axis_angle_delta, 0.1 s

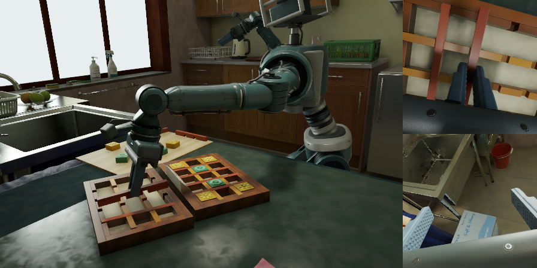R 402 -317 351, 84 16 -51, 12 -99 -11, 110. L 342 771 64, 21 19 -96, 67 -74 0, 11. Base. Camera -9 1340 391, 30 -91 -30, -95 -30 -4

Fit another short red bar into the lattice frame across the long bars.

right position: 0.0 0.0 0.0
left position: 0.0 -0.1 -0.3; gripper: 0.0
base: 0.0 0.0 0.0
